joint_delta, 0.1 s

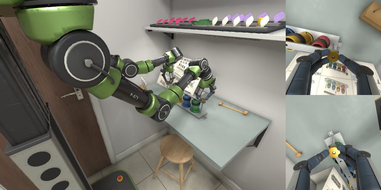R joints -10 36 76 -20 -78 -150, 724 -150 994, -1 0 -100, -93 37 1, 19, tips 0 -19 143, 12 17 145, -12 18 145. L joints -9 50 50 -40 -107 -84, 726 182 994, 1 -1 -100, -10 99 -1, 19, tips 0 20 143, 12 -17 145, -12 -16 145. Torso joints 665. Base. Camera 51 -568 1484, 43 74 -52, 84 -54 -8

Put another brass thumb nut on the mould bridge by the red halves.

R476545418340382804485t500526487i500478491m500476490 L500420650521646210484t500476489i500520492m500519492 B500500500
